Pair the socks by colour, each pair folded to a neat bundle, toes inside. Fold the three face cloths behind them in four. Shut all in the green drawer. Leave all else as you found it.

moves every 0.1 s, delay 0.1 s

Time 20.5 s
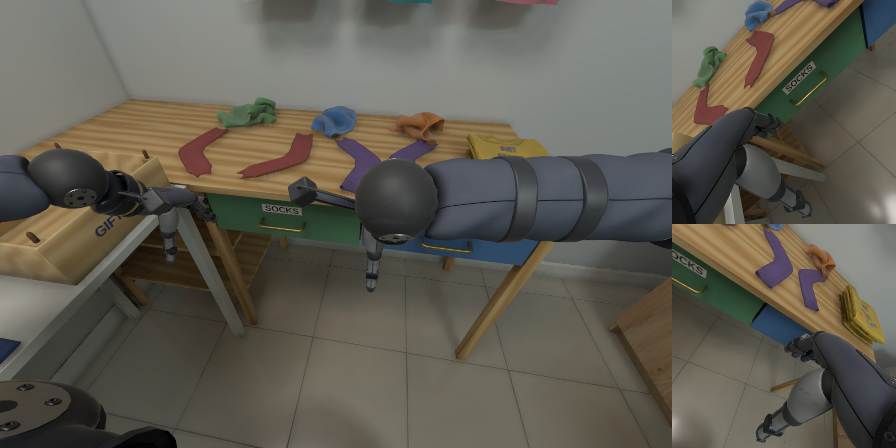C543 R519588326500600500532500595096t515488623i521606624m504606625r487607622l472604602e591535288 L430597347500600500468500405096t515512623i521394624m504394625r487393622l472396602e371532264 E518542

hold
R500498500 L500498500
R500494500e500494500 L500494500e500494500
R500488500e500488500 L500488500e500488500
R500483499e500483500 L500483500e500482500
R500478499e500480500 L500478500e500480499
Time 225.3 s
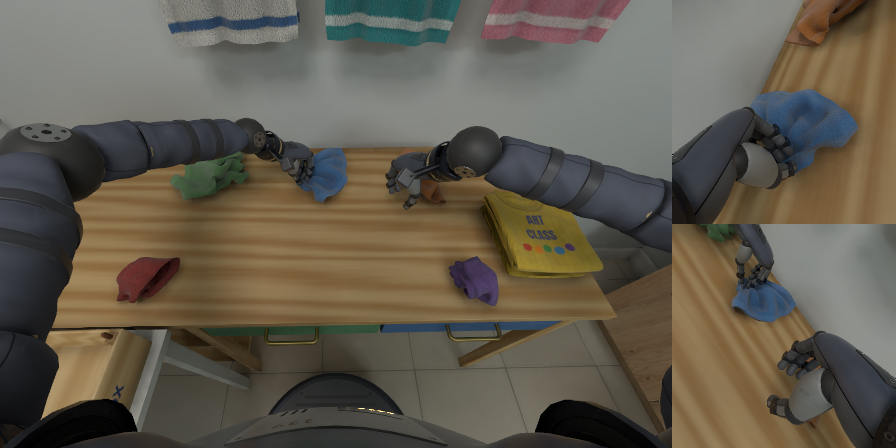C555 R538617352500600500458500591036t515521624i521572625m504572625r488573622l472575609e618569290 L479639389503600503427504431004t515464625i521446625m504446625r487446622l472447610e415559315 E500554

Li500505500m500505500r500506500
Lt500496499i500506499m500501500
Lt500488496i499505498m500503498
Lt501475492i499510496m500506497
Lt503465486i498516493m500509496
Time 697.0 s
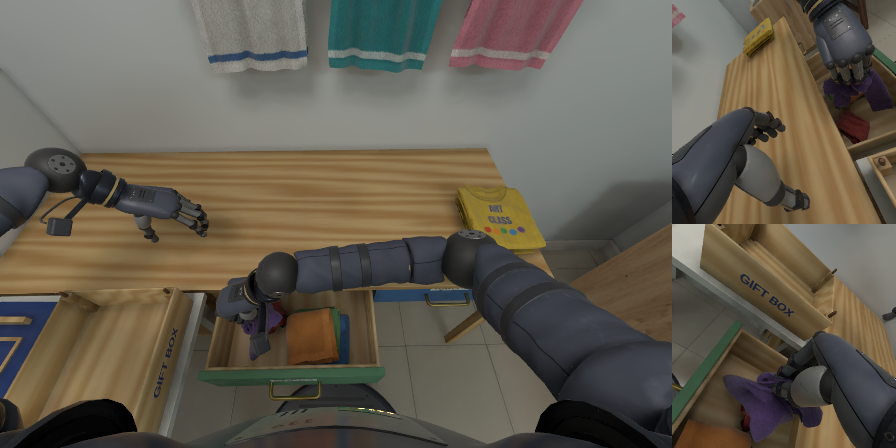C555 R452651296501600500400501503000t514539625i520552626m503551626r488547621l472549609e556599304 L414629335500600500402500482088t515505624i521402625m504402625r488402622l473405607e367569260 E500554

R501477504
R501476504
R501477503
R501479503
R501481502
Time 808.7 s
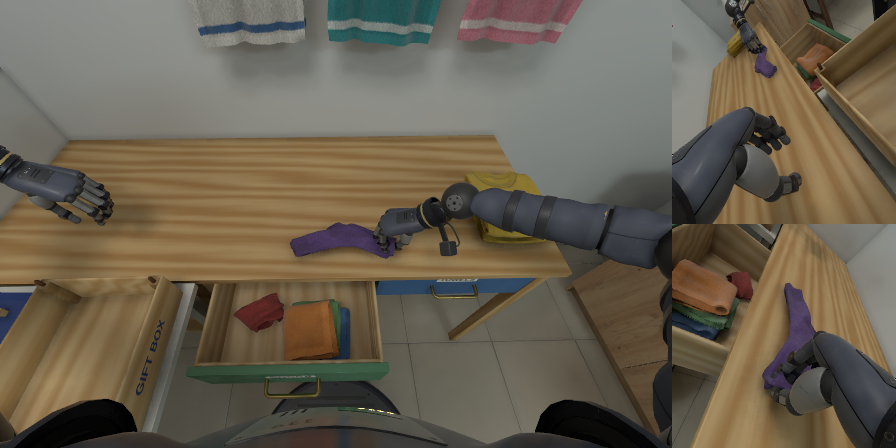C555 R535653340496600501402496520002t515534625i521550626m504553625r487550621l472555610e616575290 L368620340500600500400500499040t515481624i521426625m504426625r488425622l473423609e371568272 E500554

Rt500507500l500494500
Rt500503499m500496500
Rt500505498i500498499
Rt501517495i499492497m501497499
Rt502528490i498487495m501495498
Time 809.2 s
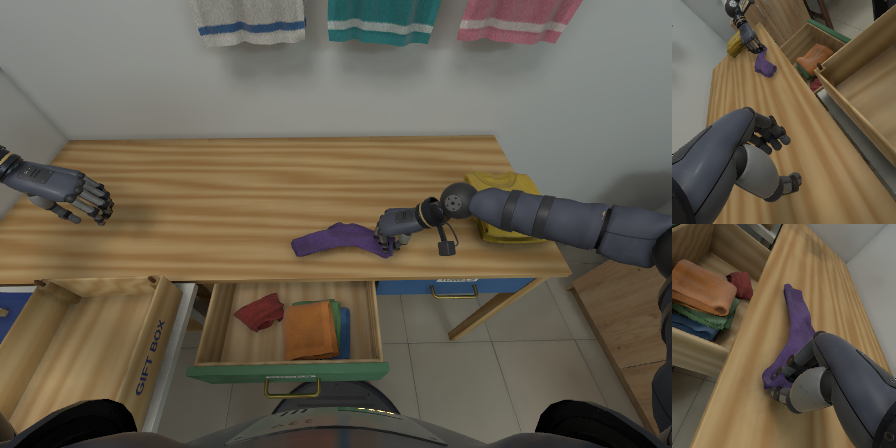C555 R534653340496600501402496520000t515534625i521548625m504549625r487547621l472550610e615575290 L368620340500600500400500499040t515481624i521426625m504426625r488425622l473423609e371568272 E500554

Rt504536484i498483492m501494496
hold
hold
R499499500t504533485
R499497500
R498494501500499499500
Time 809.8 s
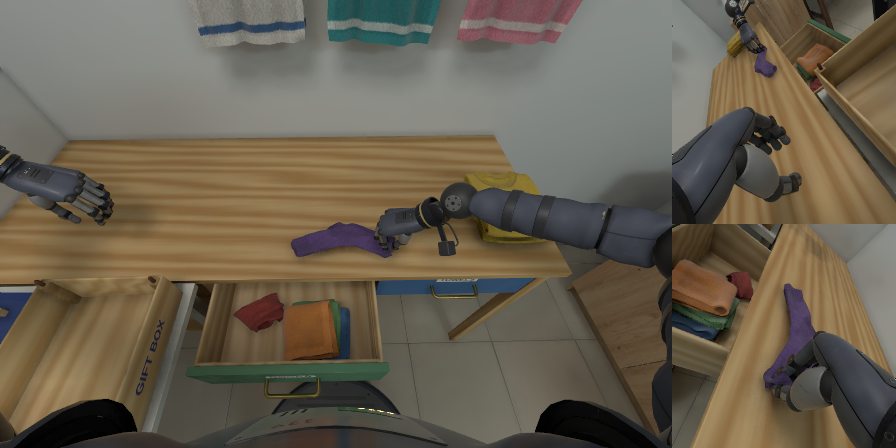C555 R534653340496600500402496520000t514537625i520550625m505549624r487547621l472549610e615575290 L368620340500600500400500499040t515481624i521426625m504426625r488425622l473423609e371568272 E500554

R497489501
R495487501500499499500
R496487500500499498500
R496487501
R496487501500499499500
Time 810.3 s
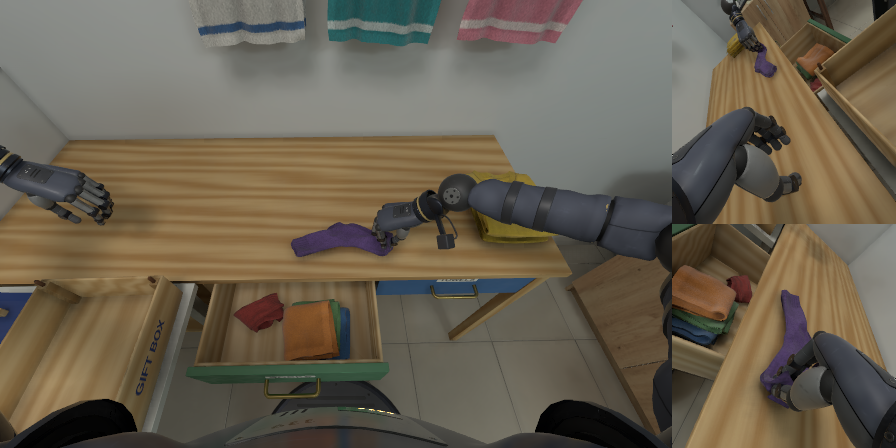C555 R533647341499600501402499518000t514537625i520550626m505549624r487547621l472549610e615572292 L368620340500600500400500499040t515481624i521426625m504426625r488425622l473423609e371568272 E500554

R496488501499499499500
R497489501
R497492501
R498495500500499499500
R499497500
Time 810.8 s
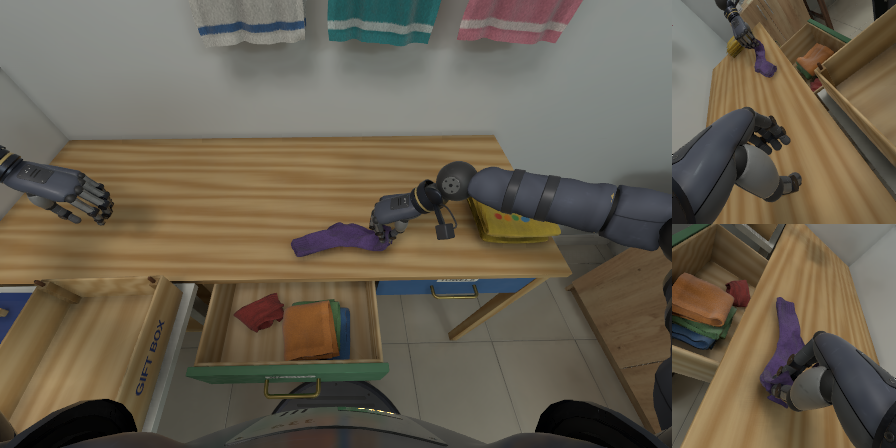C555 R531642341500600500402500518000t514537625i520550626m505549624r487547621l472549610e614570293 L368620340500600500400500499040t515481624i521426625m504426625r488425622l473423609e371568272 E500554

R500499500500500500500
hold
hold
hold
hold
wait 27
